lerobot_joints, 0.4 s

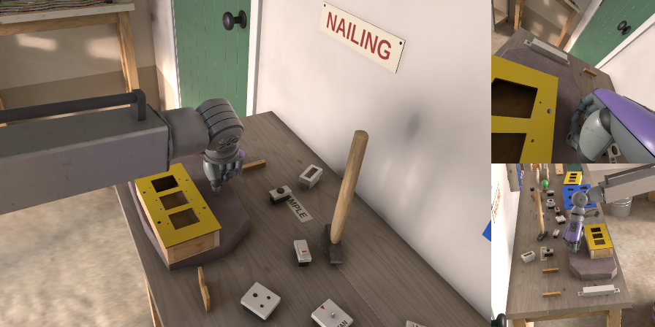R joints -9 83 257 25 -66 -60, 804 190 47, -5 -13 -99, 47 87 -13, 0, tips 16 43 103, 21 52 102, 6 35 81, -8 30 73, -17 29 66. Torso joints 674. Base. Camera 569 -379 601, 37 70 -62, 90 -44 3
{"j1.pos": -8.7, "j2.pos": 82.9, "j3.pos": 257.4, "j4.pos": 24.8, "j5.pos": -65.7, "j6.pos": -60.0, "grip.pos": 0, "thumb_x.pos": 16.2, "thumb_y.pos": 43.0, "thumb_z.pos": 102.6, "index_x.pos": 20.7, "index_y.pos": 51.9, "index_z.pos": 102.4, "middle_x.pos": 6.1, "middle_y.pos": 34.5, "middle_z.pos": 81.2, "ring_x.pos": -7.9, "ring_y.pos": 29.8, "ring_z.pos": 72.9, "little_x.pos": -17.2, "little_y.pos": 28.8, "little_z.pos": 65.6, "t1.pos": 674.2, "forward.pos": 0.0, "left.pos": 0.0, "turn_left.pos": 0.0}

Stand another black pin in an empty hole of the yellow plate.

{"j1.pos": -8.6, "j2.pos": 82.1, "j3.pos": 261.0, "j4.pos": 25.4, "j5.pos": -65.8, "j6.pos": -60.4, "grip.pos": 0, "thumb_x.pos": 18.0, "thumb_y.pos": 46.0, "thumb_z.pos": 101.7, "index_x.pos": 20.5, "index_y.pos": 48.1, "index_z.pos": 100.2, "middle_x.pos": 6.1, "middle_y.pos": 34.6, "middle_z.pos": 81.4, "ring_x.pos": -8.1, "ring_y.pos": 29.7, "ring_z.pos": 72.1, "little_x.pos": -16.4, "little_y.pos": 29.0, "little_z.pos": 66.1, "t1.pos": 674.2, "forward.pos": -0.2, "left.pos": 0.0, "turn_left.pos": 0.0}
